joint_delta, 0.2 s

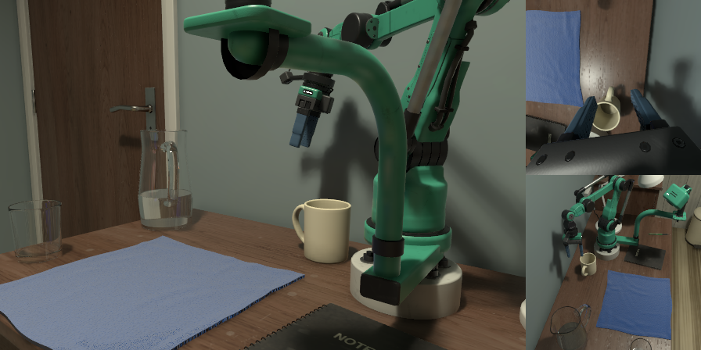R joints 31 -24 94 13 82 135, 229 -94 200, 24 11 -97, 23 -97 -6, 47. Camera -166 543 248, 60 -79 -15, -80 -60 1

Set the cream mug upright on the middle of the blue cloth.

R563429540549498349497
